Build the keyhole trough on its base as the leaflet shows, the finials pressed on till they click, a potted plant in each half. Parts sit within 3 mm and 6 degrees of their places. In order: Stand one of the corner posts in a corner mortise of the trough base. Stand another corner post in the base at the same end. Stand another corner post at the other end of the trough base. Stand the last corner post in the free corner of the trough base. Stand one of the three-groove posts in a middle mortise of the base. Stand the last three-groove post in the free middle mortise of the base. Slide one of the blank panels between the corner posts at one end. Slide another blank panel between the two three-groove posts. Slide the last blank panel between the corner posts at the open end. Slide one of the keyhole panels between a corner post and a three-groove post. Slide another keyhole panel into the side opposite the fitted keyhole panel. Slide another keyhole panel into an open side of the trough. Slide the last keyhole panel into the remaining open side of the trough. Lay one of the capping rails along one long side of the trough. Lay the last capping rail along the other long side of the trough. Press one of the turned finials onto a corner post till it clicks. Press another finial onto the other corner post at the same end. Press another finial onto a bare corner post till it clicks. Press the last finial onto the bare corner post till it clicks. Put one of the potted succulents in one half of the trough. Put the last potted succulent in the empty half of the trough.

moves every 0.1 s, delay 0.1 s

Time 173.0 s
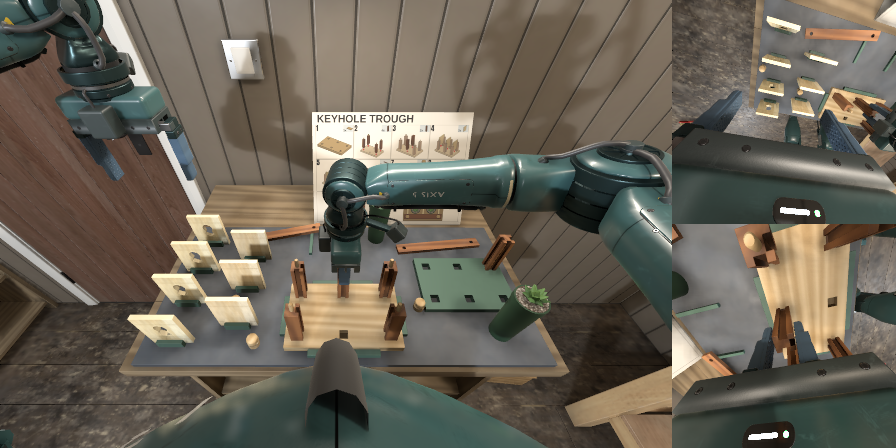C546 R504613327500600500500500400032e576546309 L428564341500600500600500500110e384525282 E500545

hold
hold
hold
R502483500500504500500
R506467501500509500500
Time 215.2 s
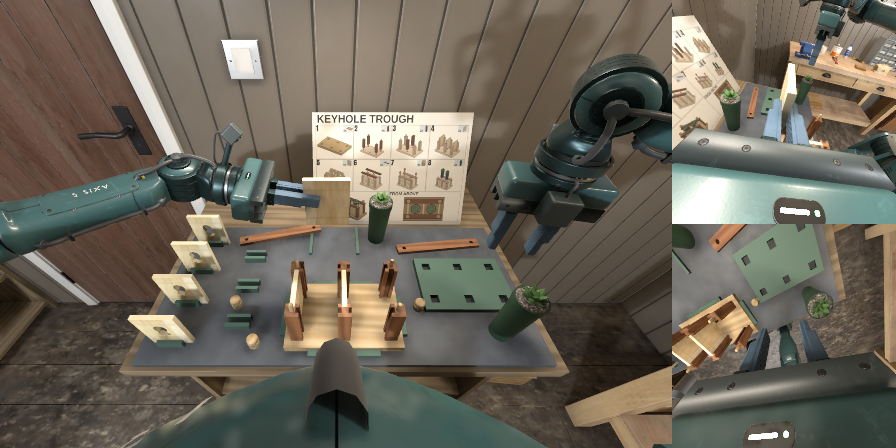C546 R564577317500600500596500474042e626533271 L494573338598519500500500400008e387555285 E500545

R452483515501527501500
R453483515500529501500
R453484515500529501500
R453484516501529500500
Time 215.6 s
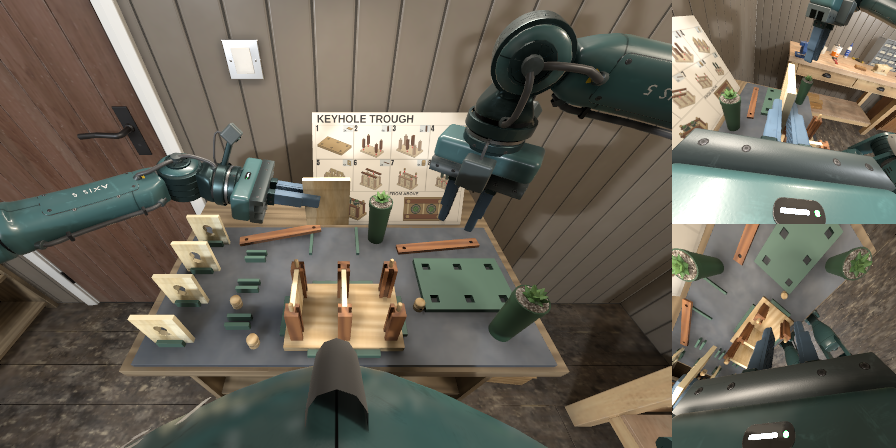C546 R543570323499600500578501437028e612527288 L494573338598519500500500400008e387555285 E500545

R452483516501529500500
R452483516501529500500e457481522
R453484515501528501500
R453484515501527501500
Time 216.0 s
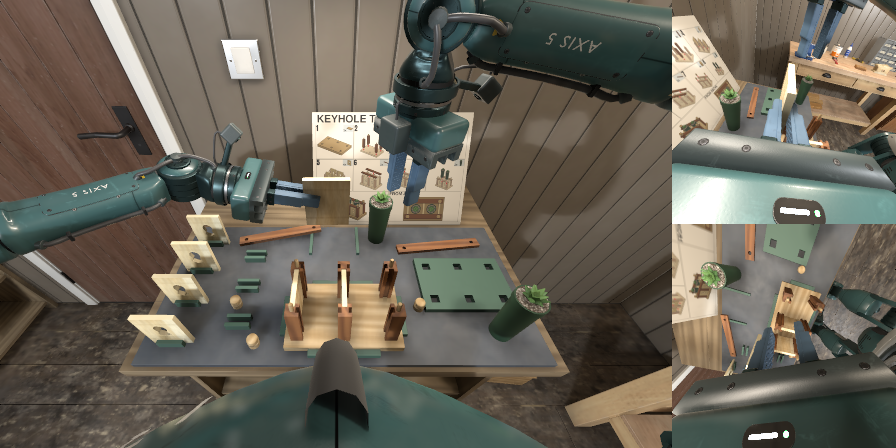C546 R522563330500600501545501411028e594520300 L494573338598519500500500400008e387555285 E500545

R455484515500524500500
R457485514500521500500
R463491512501516501500
R471498510501512501500
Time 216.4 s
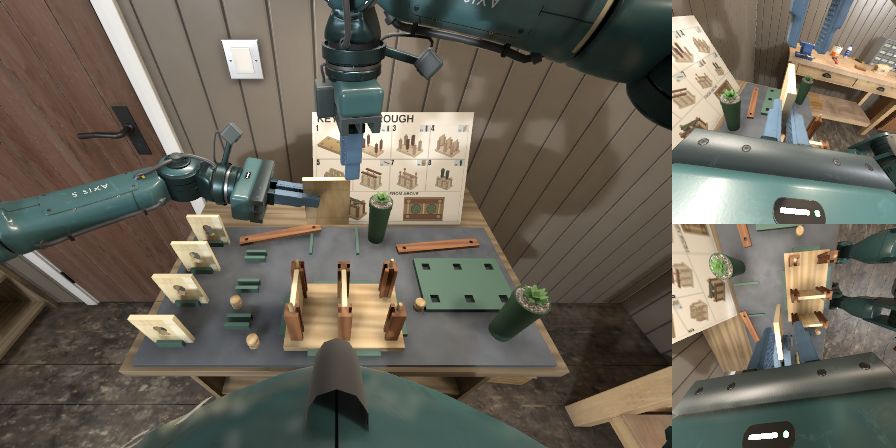C546 R503556336500600501512501401028e574514306 L494572338598519500500500400008e387555285 E500545

R484507506501508500500
R493513503501505500500
R498510501 L500500500
hold
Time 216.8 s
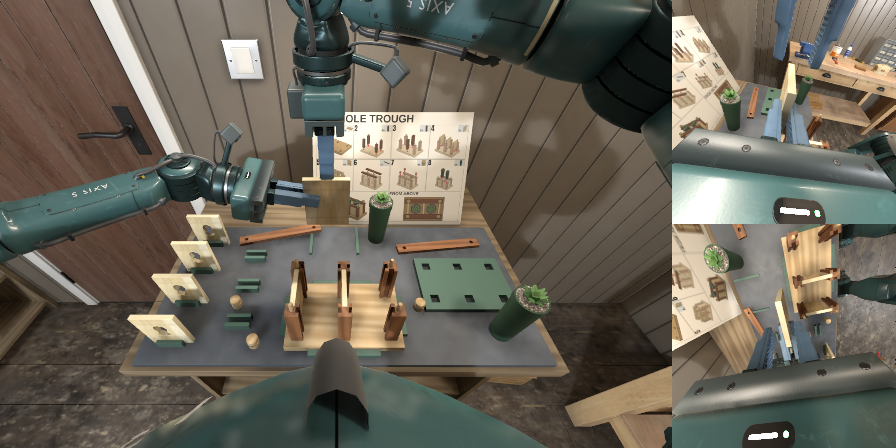C546 R497559338500600502501502400028e565514307 L494572338598519500500500400008e387555285 E500545

R500501500
hold
hold
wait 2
R500511500499501500500
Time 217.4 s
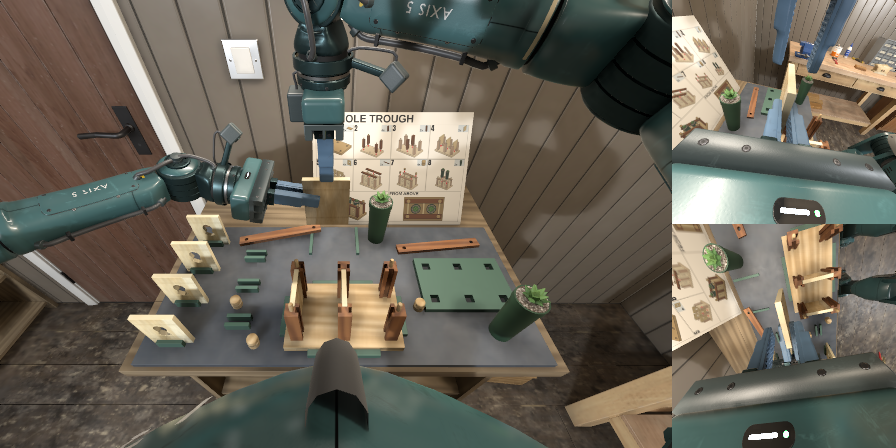C546 R497560338500600502501502400028e565515308 L494572338598519500500500400008e387555285 E500545

R500522500
R500524500
R500518500
R500509500
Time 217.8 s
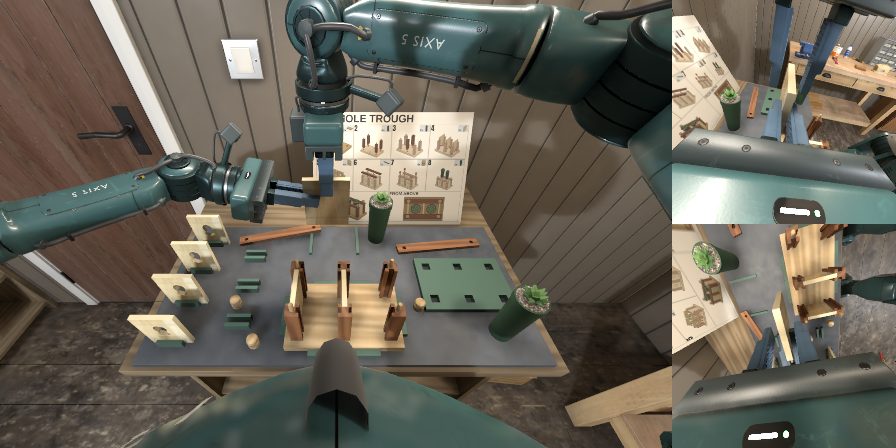C546 R497568338500600501500501400028e566518308 L494573338598519500500500400008e387555285 E500545

R500504500
hold
R500500500499500500472
hold
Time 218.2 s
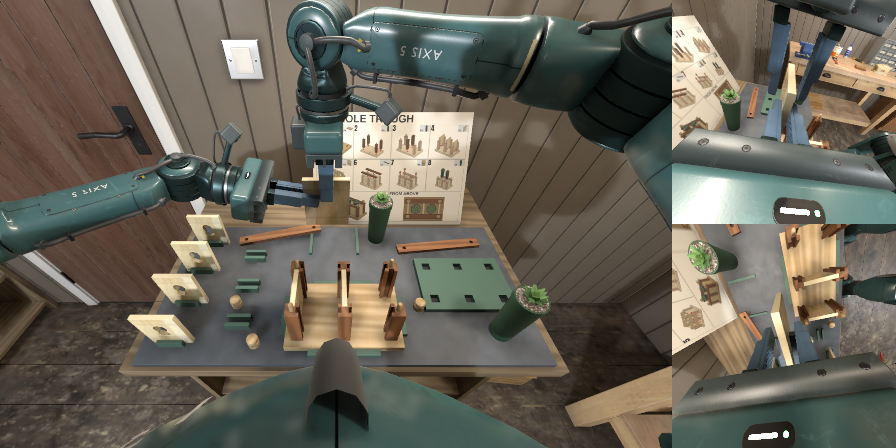C546 R497570338500600501500501400028e566520309 L494572338598519500500500400008e387555285 E500545

hold
hold
hold
hold
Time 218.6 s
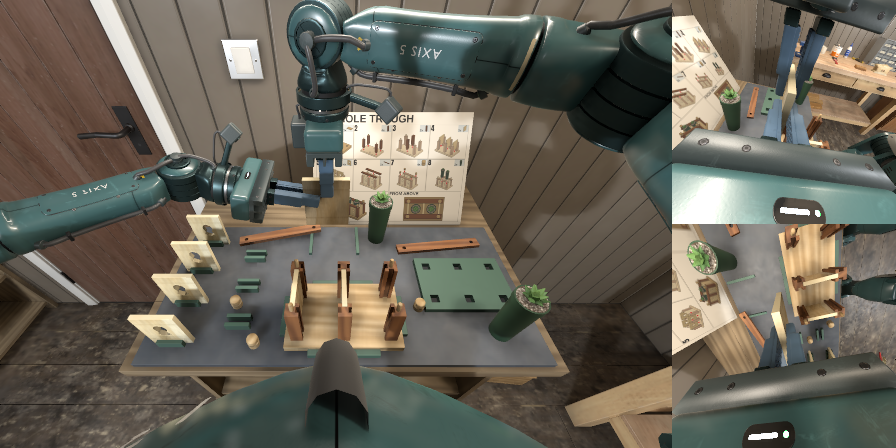C546 R497569338500600500500500400008e566520309 L494572338598519500500500400008e387555285 E500545

hold
hold
L500500500500500500520
hold
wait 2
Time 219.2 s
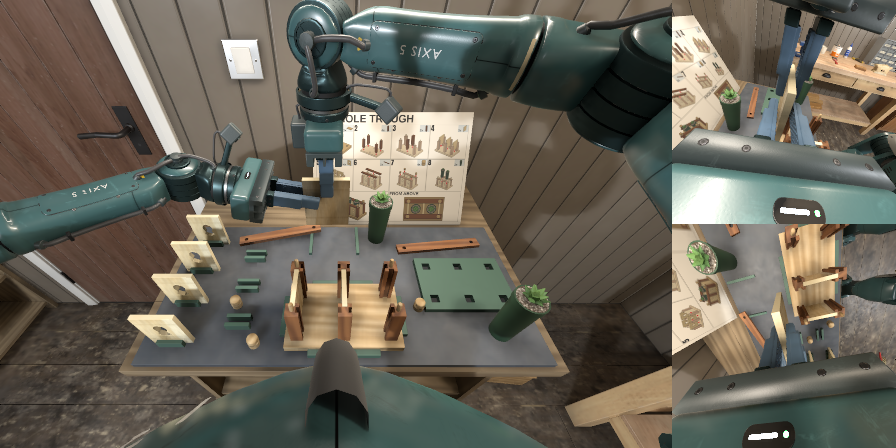C546 R497569338500600500500500400008e566520309 L494572338598519500500500400022e387555285 E500545

hold
hold
L497499500
L492498500
L482496500
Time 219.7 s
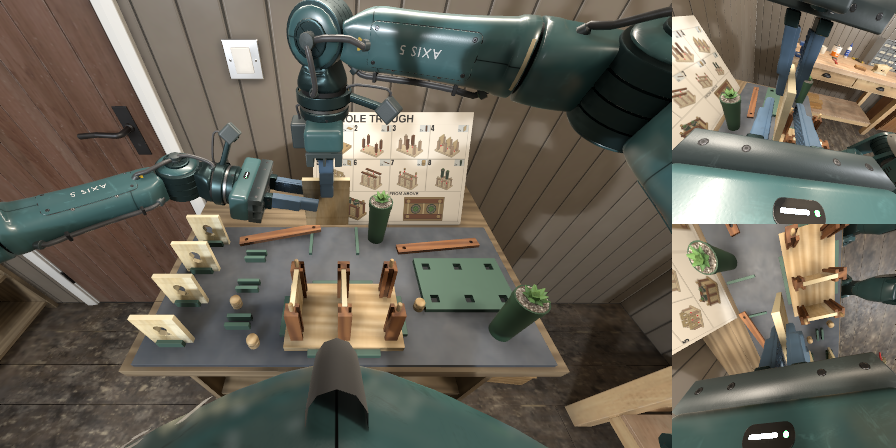C546 R497570338500600500500500400008e566520309 L493572338598519500500500400028e387555285 E500545

L471495500
L462493500
L458492500
L466493500
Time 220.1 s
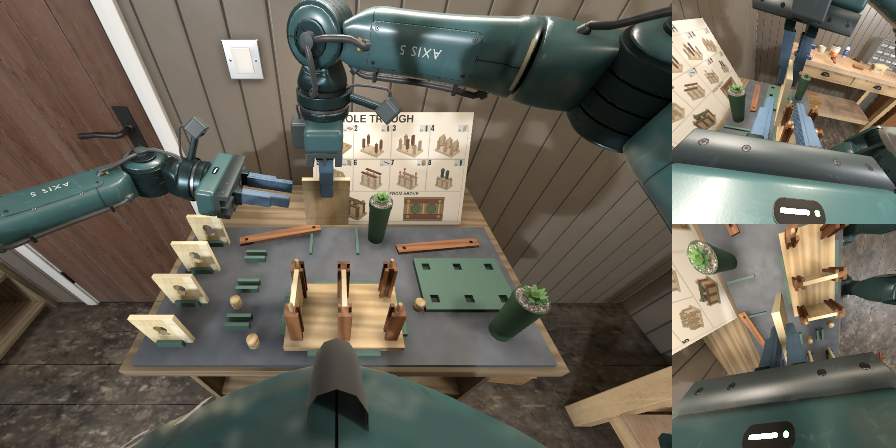C546 R497570338500600500500500400008e566520309 L480570338598519500500500400028e382553279 E500545

L483496500
hold
hold
hold
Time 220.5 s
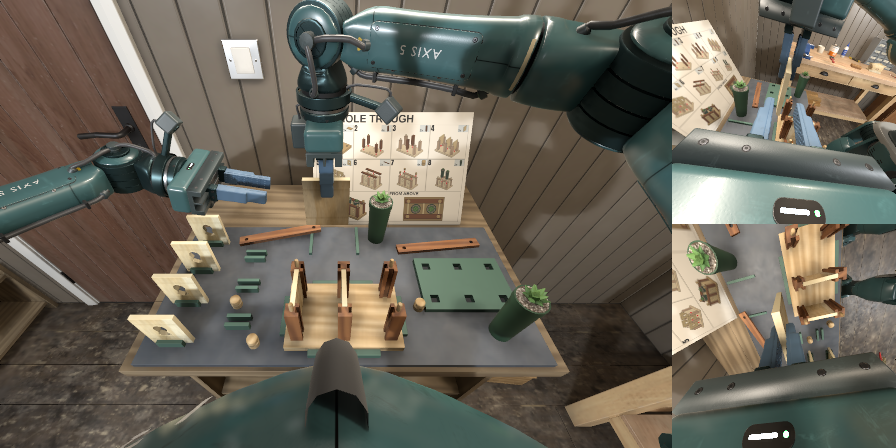C546 R497570338500600500500500400008e566520309 L473568338598519500500500400028e379552275 E500545

L485500497500500509500
L470499495500500520500
L462498493500500527500
L462499493500500530500
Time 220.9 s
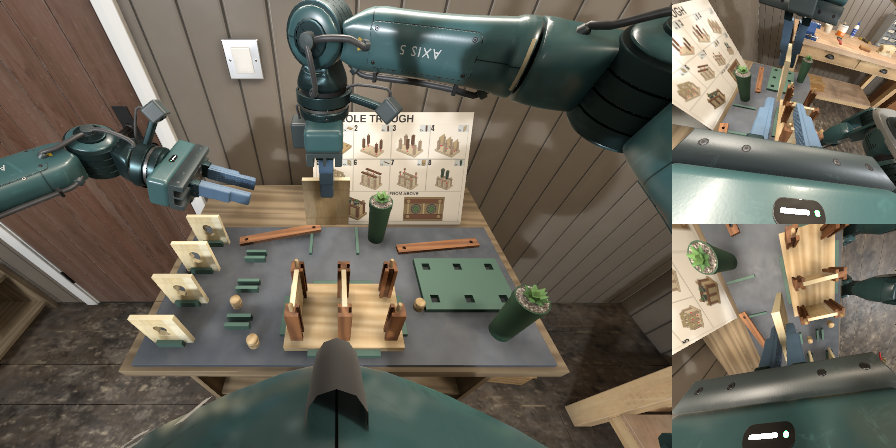C546 R497570338500600500500500400008e566520309 L465568337593537500500500400028e376547272 E500545

L461499495500500532500
L461499495499500534500
L461499494499500534500e502477502
L462498494499501533500e503478503
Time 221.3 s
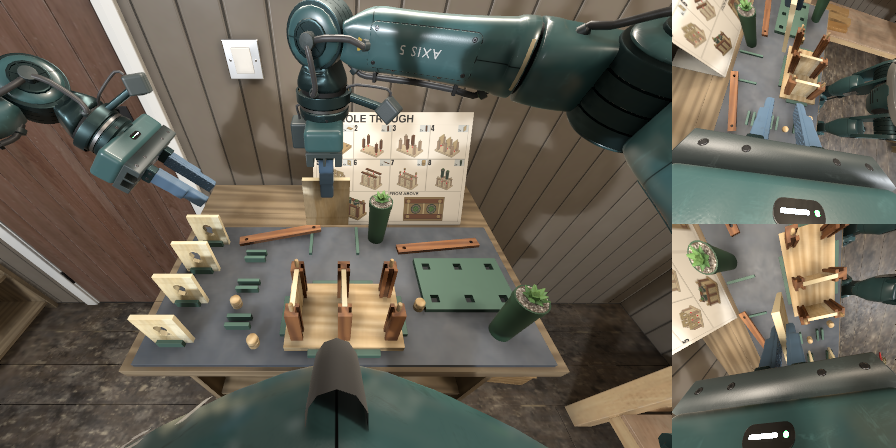C546 R497570338500600500500500400008e566520309 L448568334565576500501500400028e374536269 E500545

L460497494500501533500
L459497494500501533500
L462499494499501529500
L468502495499500524500
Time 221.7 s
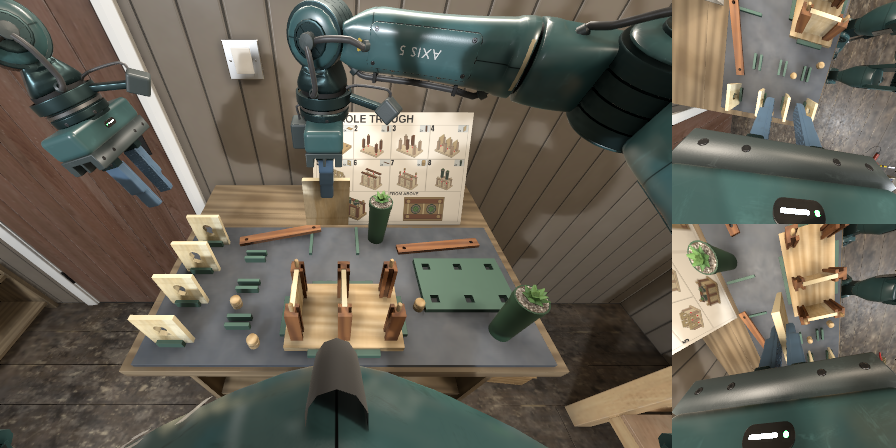C546 R497570338500600500500500400008e566520309 L431567332523597501500500400028e376529271 E500545

L479510497499500517500
L489515498500501511500
L497511499500501506500
hold
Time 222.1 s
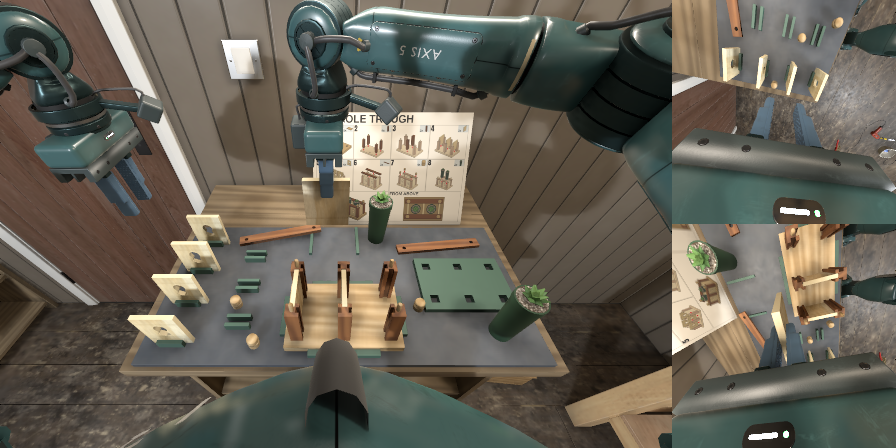C546 R497570338500600500500500400008e566520309 L423571331501600500500500400028e376527272 E500545

hold
L500500500
R501500499500499500500
R509501493500491500500
R517502487500482500500
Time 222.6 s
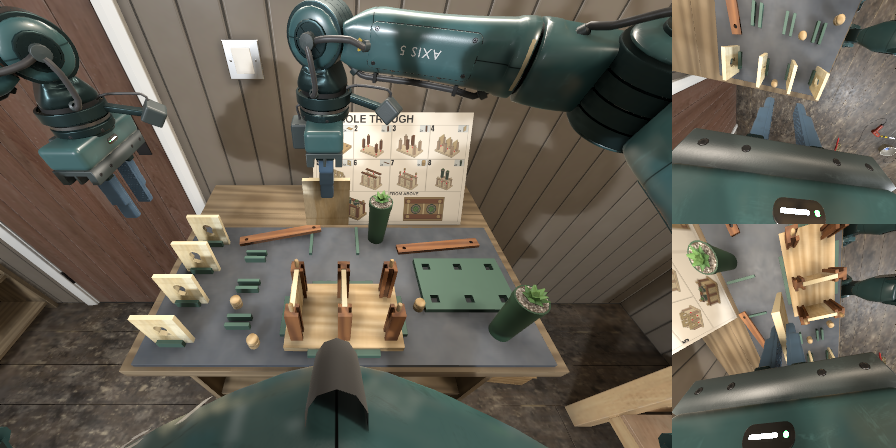C546 R497570338500600500501500400008e566520309 L423571331500600500500500400028e377527272 E500545

R522503484500475500500
R522503484500471500500e527501494
R521503484500469500500
R520502485500469500500
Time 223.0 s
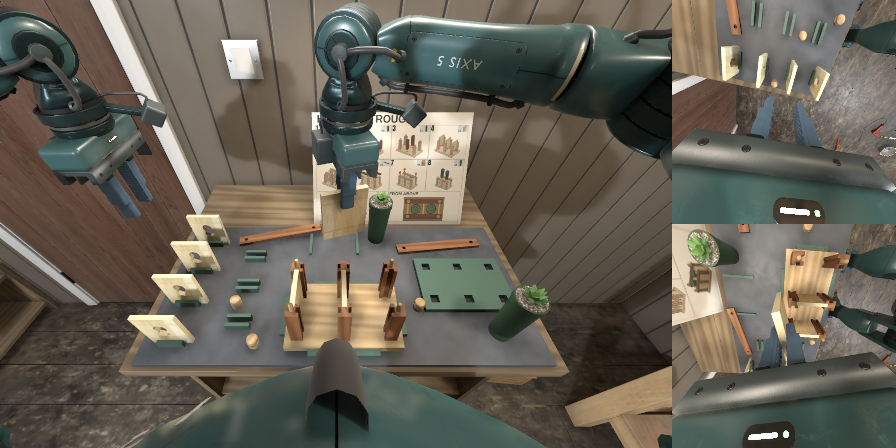C546 R505571332500600501535501406008e576521307 L423571331500600500500500400028e377527272 E500545

R520502486499469500500
R520502486499469500500
R519503486500469500500
R519503485500468500500
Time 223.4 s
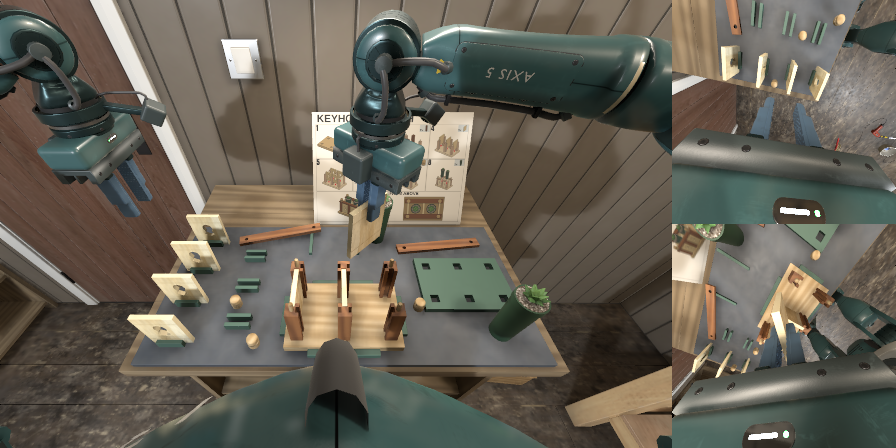C546 R514572326499600501573501432008e586523304 L423571331500600500500500400028e377527272 E500545

R521503485500468499500
R521504485500470499500
R518508486499472500500
R515514489499476500500e515507492
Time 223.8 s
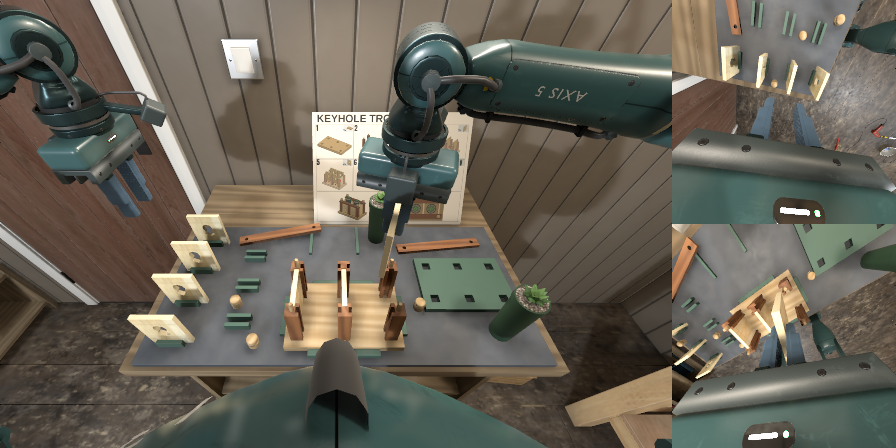C546 R523573319499600501596501473008e596526301 L423571331500600500500500400028e377527272 E500545

R509516494500483500500
R503515497500491500500
R500510499500496500500
R500504500
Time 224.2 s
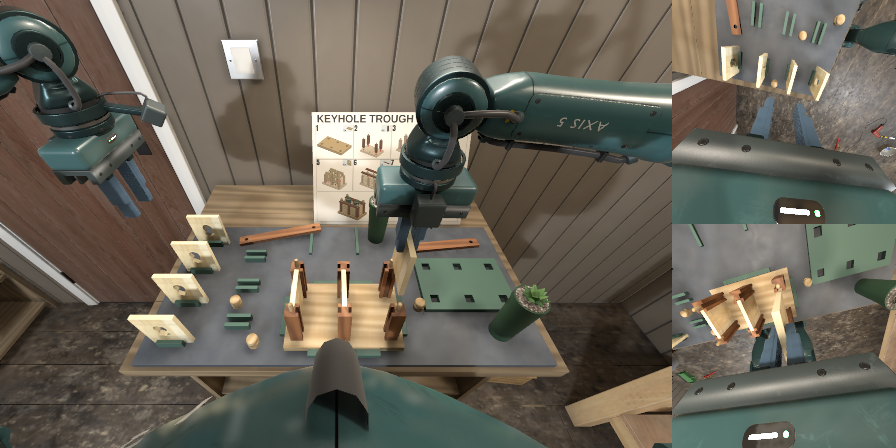C546 R527580316499600501600501499008e600529298 L423571331500600500500500400028e377527272 E500545

hold
hold
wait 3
R500504501500500499500
R500508501
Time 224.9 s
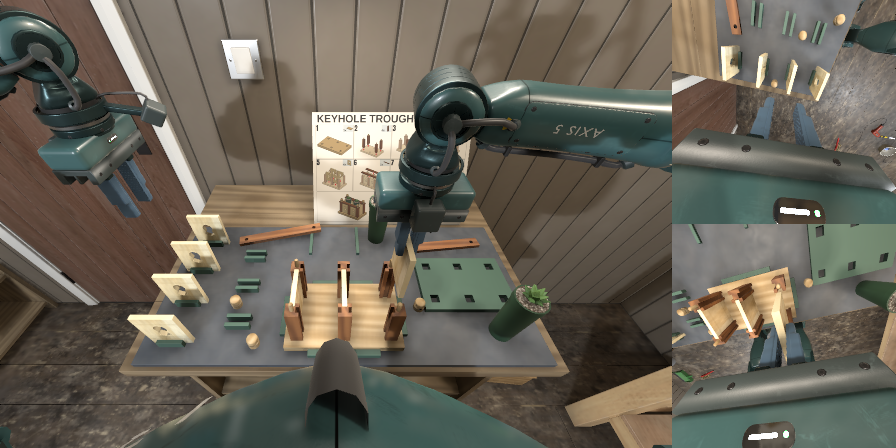C546 R527581316499600501600501500008e601530298 L423571331500600500500500400028e377527272 E500545

R500512500
R500513500499500500500
R500512500
R500510500500500500500
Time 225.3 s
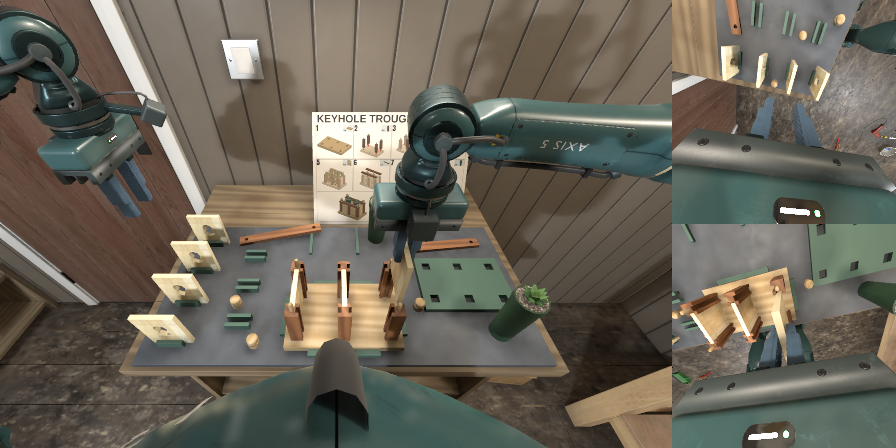C546 R527586316500600500600500500008e600532299 L423571331500600500500500400028e377527272 E500545

R500508500
R500507500
hold
hold
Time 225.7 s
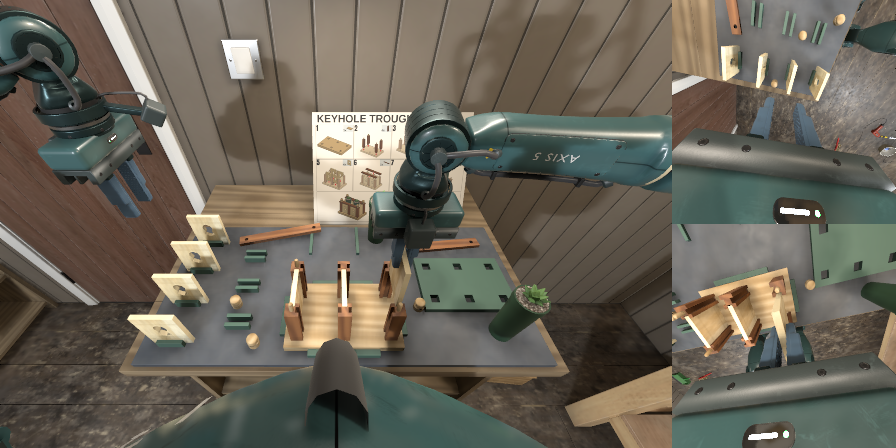C546 R527589316500600500600500500008e600534299 L423571331500600500500500400028e377527272 E500545

hold
R500509500
R500519500
R500528500
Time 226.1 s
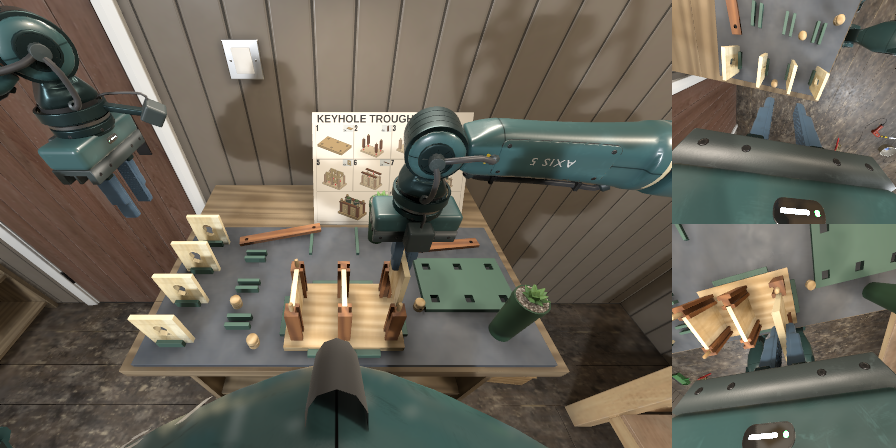C546 R527592316500600500600500500008e600535299 L423571331500600500500500400028e377527272 E500545

R500533500
R500534499
R500531500
R500524500
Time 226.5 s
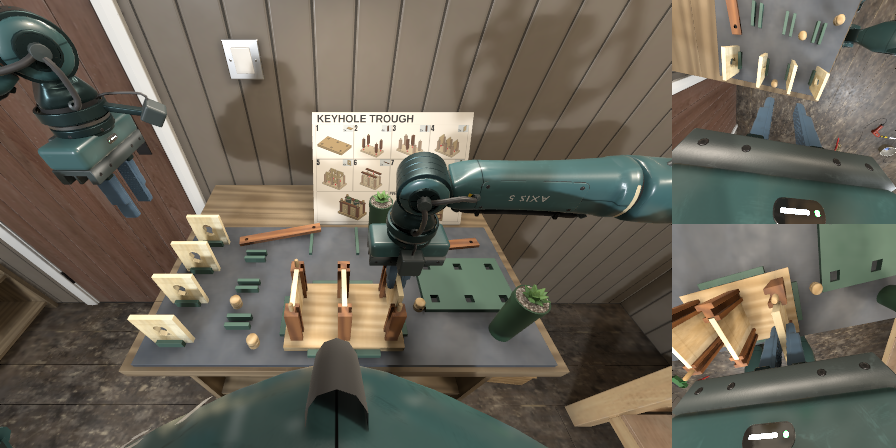C546 R527606316500600500600500500008e600542299 L423571331500600500500500400028e377527272 E500545

R500517500
R500510500
R500505500500500500520
R500502500
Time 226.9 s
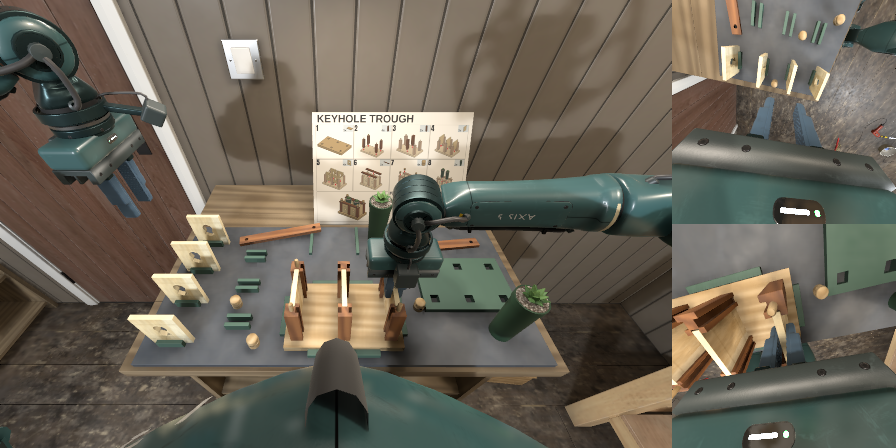C546 R527612316500600500600500500009e599546299 L423571331500600500500500400028e377527272 E500545

hold
hold
hold
hold
R502485500e501488500 L500504507500509500500
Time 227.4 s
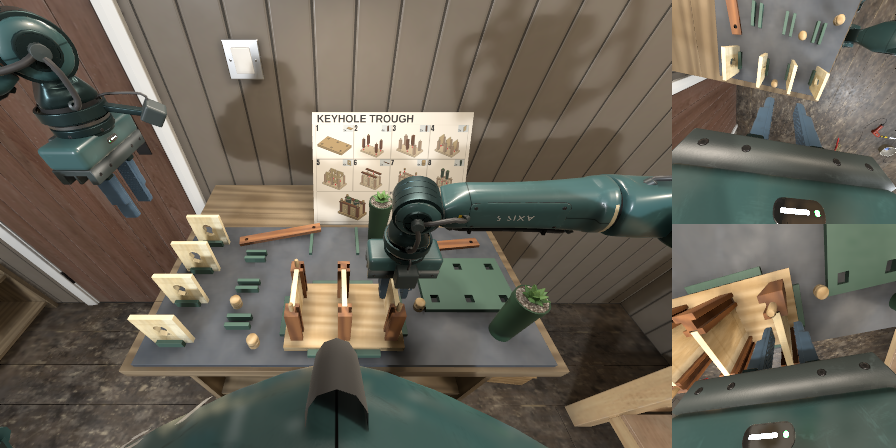C546 R527613316500600500600500500028e599546299 L423571331500600500500500400028e377527272 E500545

R506469500 L499508515500520500500
R516461500 L499511519500527499500
R527461500 L499511519500531499500
R536468500 L499509519500532500500
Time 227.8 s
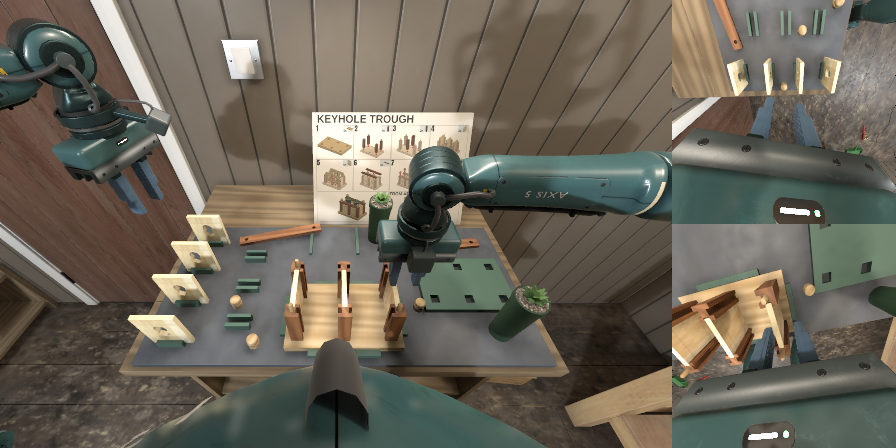C546 R532600316500600500600500500028e603540297 L423575337501600500469500405028e379528275 E500545

R543475500 L499509518501532500500e507500510
R547480500 L499509517501533500500
R549482500 L499509516500533500500
R549483500 L499509515500533500500
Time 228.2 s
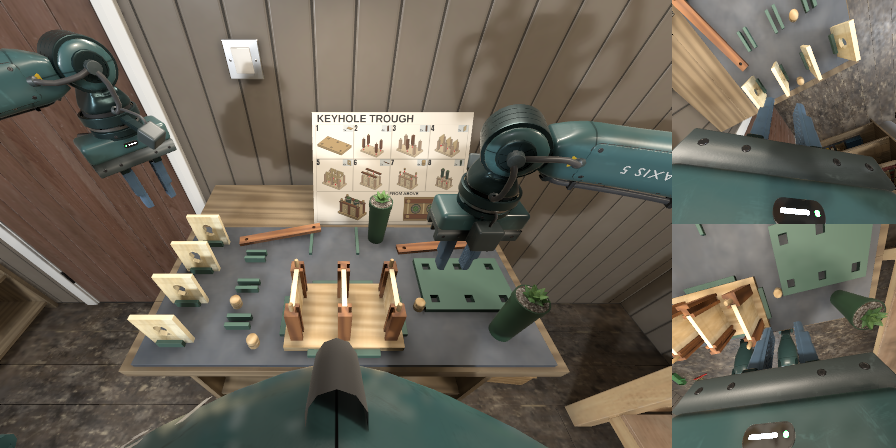C546 R550589316499600500600501500028e616535285 L422579345501600500428500431028e382529280 E500545

R548483500 L500508515501532500500
R546483500 L499507515501532500500
R544484500 L499507515500533500500
R538490500 L499508514500533499500
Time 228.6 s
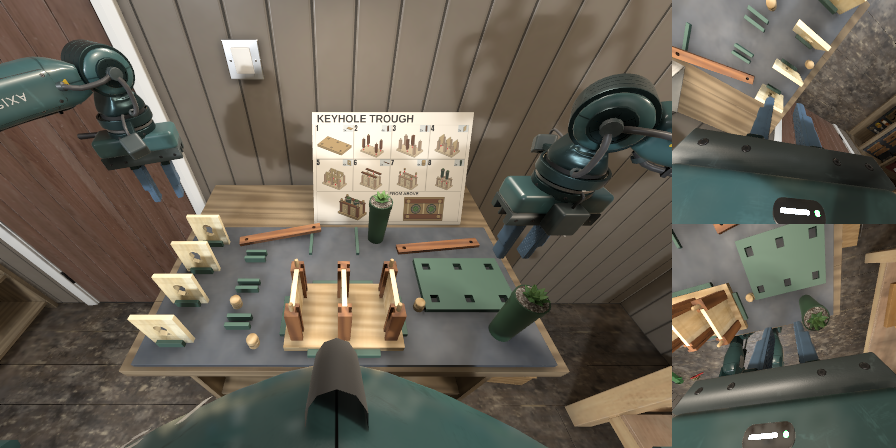C546 R571582316499600500600501500028e627534269 L422582351500600500404500472028e385531285 E500545

R529498500 L500509514501533499500
R517507500 L499509514501533500500
R508513500 L499510513500533500500e508502508
R502510501 L499511513500533500500e509501509
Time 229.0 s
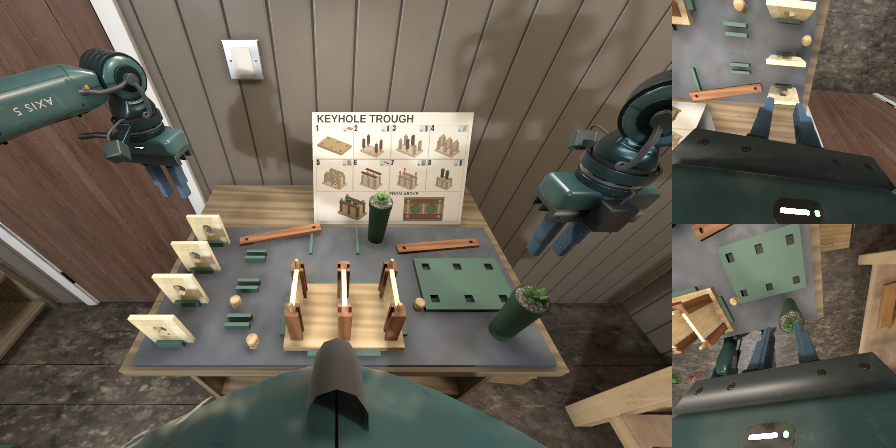C546 R582582316500600500600500500028e631535260 L422586357501600500402501521028e388533289 E500545

R500504500 L499512512501533500500
L499512511501532500500
L500513511500532500500
L500515510500533500500
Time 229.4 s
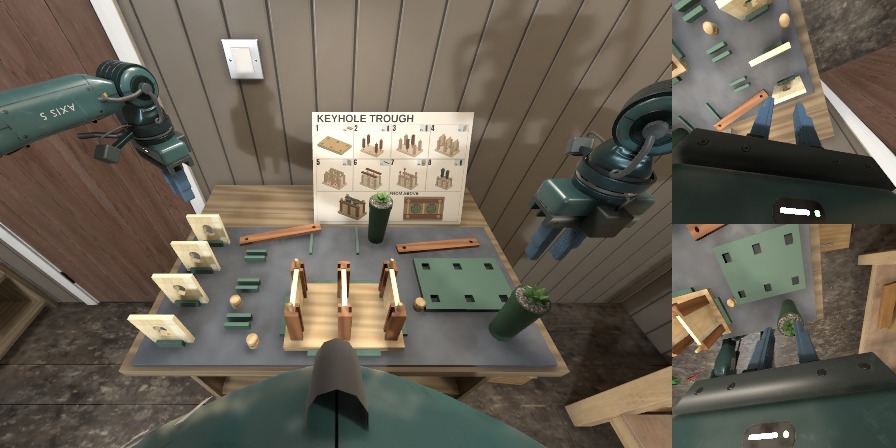C546 R582583316500600500600500500028e631536260 L421591362501600500423501564028e392534292 E500545

L500517509501533500500
L500518507501533500500
L500519506500532500500
L500520505500530500500
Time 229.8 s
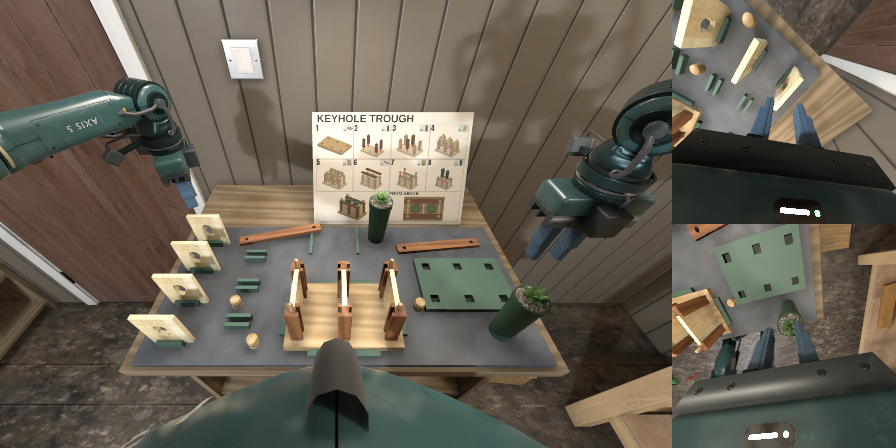C546 R582583316500600500600500500028e631536260 L422599366501600500463500593028e395538295 E500545

L500520503500526499500
L500517501500519500500
L500513500501512500500
L500507500501506500500
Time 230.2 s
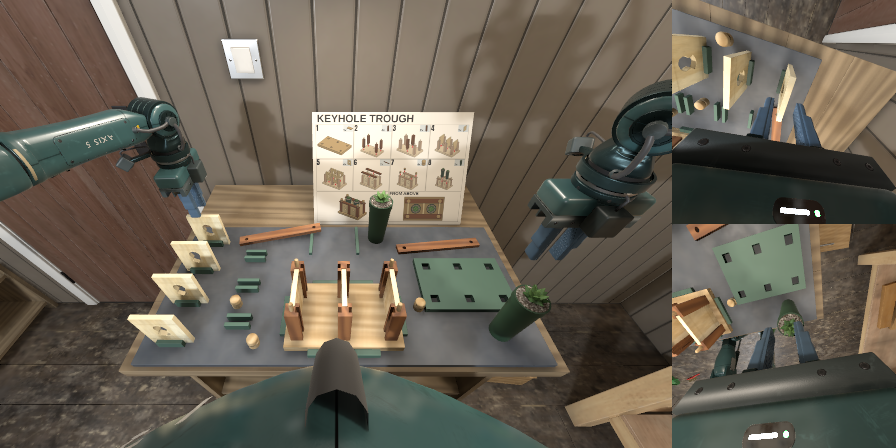C546 R582583316500600500600500500028e631536260 L422607367501600500496500600028e397542296 E500545

L499503500
hold
hold
hold
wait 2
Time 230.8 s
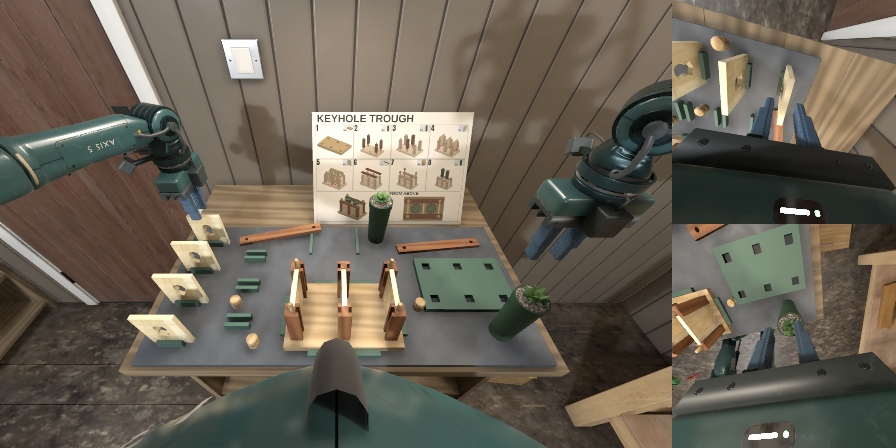C546 R582583316500600500600500500028e631536260 L421608367501600501500499600028e397543296 E500545

L501511501499500500500
L501521501499500499500
L501522501
L501515501
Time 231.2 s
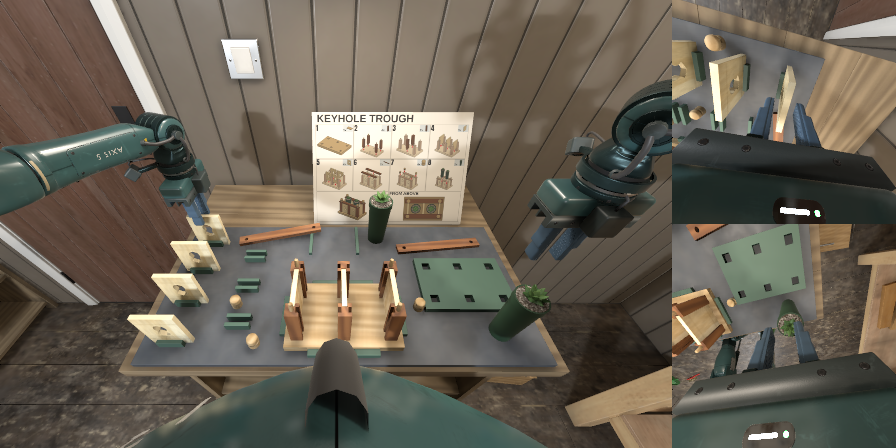C546 R582584316500600500600500500028e631536260 L422614367502600499499501600028e398545297 E500545

R500500500 L501509500
hold
hold
L499500500500500500472
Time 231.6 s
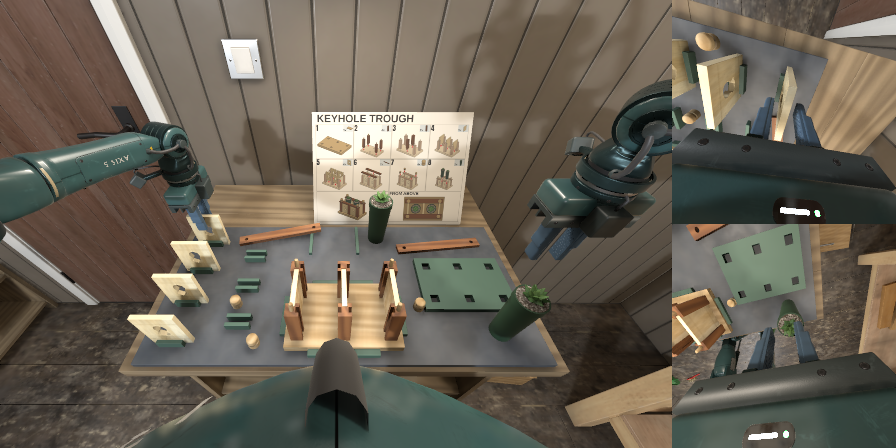C546 R582584316500600500600500500028e631536260 L422617367502600500499500600028e399547297 E500545

hold
L500500500
hold
hold
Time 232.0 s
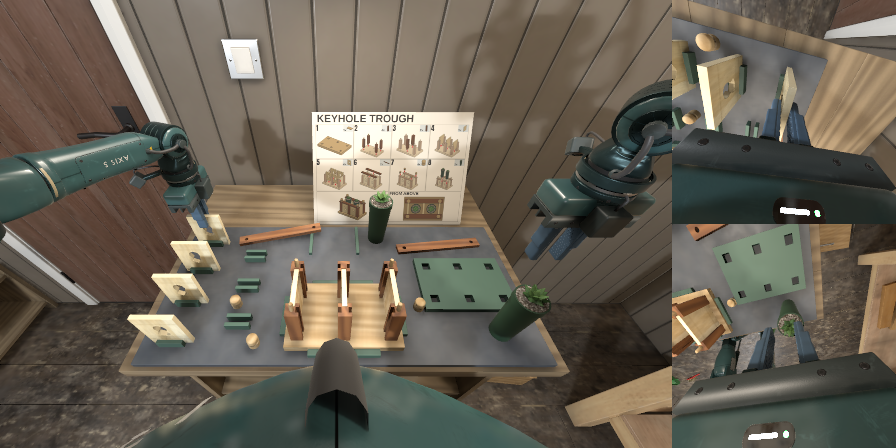C546 R582584316500600500600500500028e631536260 L422617367502600500499500600009e399547297 E500545

hold
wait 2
L500489500
L501479499
L509474495
